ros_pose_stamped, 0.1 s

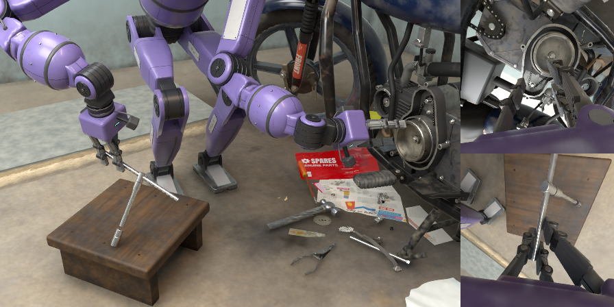R 347 -317 351, -21 12 -97, 59 -78 -22, 9. L 596 368 424, 3 99 -14, -74 -7 -67, 51. Camera 1525 -490 998, -81 35 -48, 39 92 0
right_pose: {position: {x: 0.3467, y: -0.3167, z: 0.3513}, orientation: {x: -0.939, y: -0.321, z: 0.079, w: 0.092}}
right_gripper: {position: 0.0093}
left_pose: {position: {x: 0.5957, y: 0.3685, z: 0.4238}, orientation: {x: -0.685, y: 0.314, z: 0.254, w: 0.606}}
left_gripper: {position: 0.0506}

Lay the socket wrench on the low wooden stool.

right_pose: {position: {x: 0.3227, y: -0.3048, z: 0.3350}, orientation: {x: -0.936, y: -0.345, z: 0.043, w: 0.046}}
right_gripper: {position: 0.0000}
left_pose: {position: {x: 0.5956, y: 0.3686, z: 0.4240}, orientation: {x: -0.686, y: 0.314, z: 0.253, w: 0.606}}
